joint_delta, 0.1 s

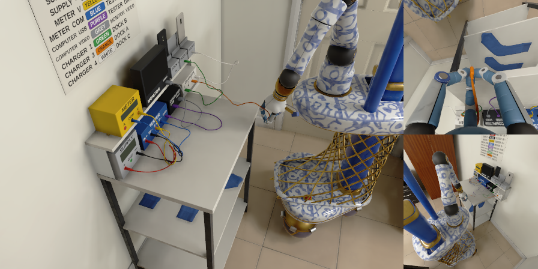R joints -63 24 -22 137 -25 20 38, 346 168 844, 24 -18 -96, 86 50 12, 0, tips 0 -8 146, 7 8 145, -5 2 144. Torso joints 515. Base. Camera 467 1266 1749, 11 -73 -67, -99 -11 -4

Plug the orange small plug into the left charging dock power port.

R480459496479374604449516t500519487i478482481m521489483 B500500500
